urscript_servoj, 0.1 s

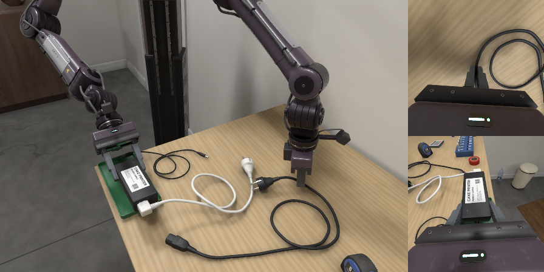R joints 30 21 -67 75 0 -20 -138, 591 46 80, 68 50 -54, 60 -80 2, 60. L joints 76 6 126 49 45 13 103, 537 492 39, 3 16 -99, 97 -22 0, 6. Torso joints 861. Camera 1105 282 606, -79 -7 -61, -10 100 1
servoj([0.5243, 0.3607, -1.1679, 1.3084, -0.0004, -0.3565, -2.4086]) # right
rq_move(116) # right
servoj([1.3312, 0.0987, 2.1938, 0.8553, 0.7922, 0.2199, 1.7943]) # left
rq_move(241) # left
set_torso([0.861])

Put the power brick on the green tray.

servoj([0.4924, 0.3954, -1.1685, 1.3469, 0.0305, -0.3418, -2.4100]) # right
rq_move(140) # right
servoj([1.3300, 0.1013, 2.1951, 0.8516, 0.7933, 0.2211, 1.7943]) # left
rq_move(255) # left
